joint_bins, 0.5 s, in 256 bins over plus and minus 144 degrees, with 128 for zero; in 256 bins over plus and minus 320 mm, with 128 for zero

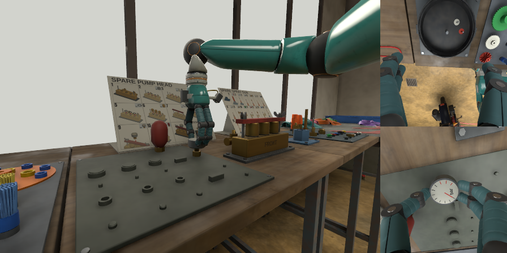R joints 93 82 -49 99 93 -97 -132, 532 -327 51, -1 1 -100, -99 14 1, 42, tips 0 -30 145, 12 30 147, -12 30 147. L joints 64 129 -29 101 -56 90 -80, 400 484 192, 0 0 -100, 0 -100 0, 126, tips 0 75 145, 12 -74 147, -12 -74 147. Torso joints 313. Base. Head -34 6. Camera 163 -52 131, 82 -56 -10, -57 -82 0

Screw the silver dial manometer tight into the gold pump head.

129 128 128 128 128 127 128 54 128 130 127 128 125 127 128 126 127 128 128 128 128 128 128 128 255 128 128 128 128 128 128 128 128 128 128 128 128 128 128 128
